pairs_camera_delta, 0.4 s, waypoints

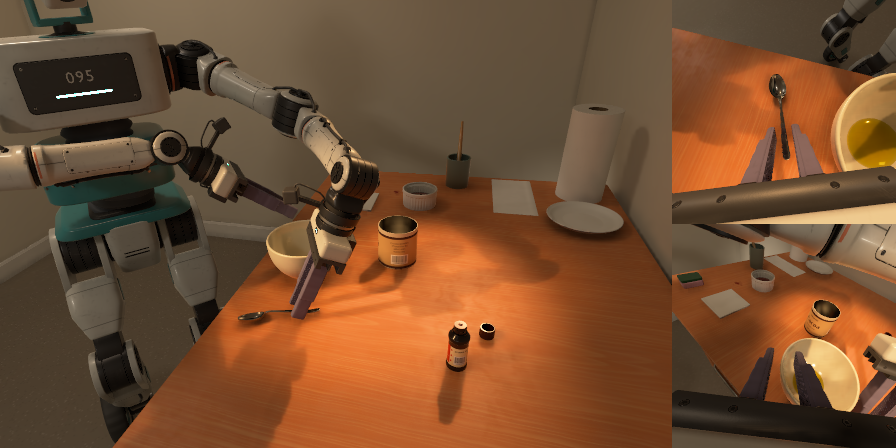R -102 -34 898, 78 40 48, 35 36 -86, 33. L -67 146 771, -38 85 37, -17 -46 87, 26. Camera 508, -5 -88 -47

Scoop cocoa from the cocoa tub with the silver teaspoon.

R: position x=+0 y=+0 z=+0 | L: position x=+0 y=+8 z=+4 rotation rx=+0.0 ry=-0.1 rz=-0.2
